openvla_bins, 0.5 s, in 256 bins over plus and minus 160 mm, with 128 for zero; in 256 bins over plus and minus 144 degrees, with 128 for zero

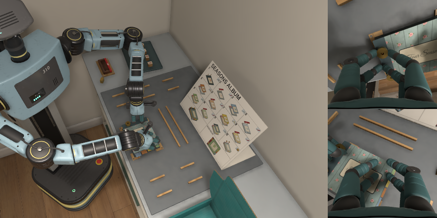R -56 140 1228, 37 8 93, 79 50 -35, 17, tips 19 -16 131, 19 17 131, -19 16 131, -19 -17 131. L -128 49 1309, -4 61 79, 10 79 -61, 18, tips 19 17 131, 19 -18 131, -19 -7 128, -19 7 128. Base. Camera 1132, 4 -61 -79

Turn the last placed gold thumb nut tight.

128 128 128 128 128 128 39 128 128 128 128 128 128 128 128 128 128 128 128 128 127 129 128 131 132 7 128 129 128 128 127 129 128 127 128 128 129 129 128 128 128
